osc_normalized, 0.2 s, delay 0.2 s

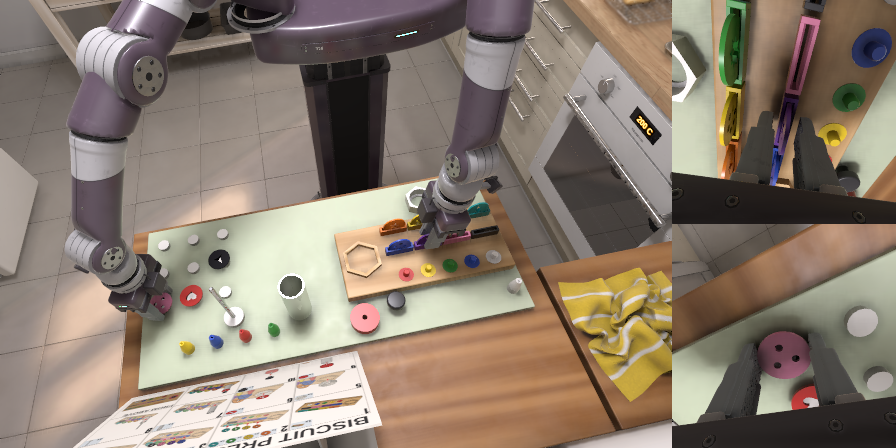R 460 -505 28, 1 0 -100, -97 26 -1, 45. L 456 51 68, 0 -15 -99, 100 0 0, 22. Base. Camera 824 -169 776, -53 5 -85, 19 98 -6

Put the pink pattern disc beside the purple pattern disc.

[-0.006, 0.061, 0.098, 0.059, -0.013, 0.000, 0.10, -0.005, -0.001, 0.114, 0.000, 0.000, 0.000, 0.53, 0.000, 0.000, 0.000]
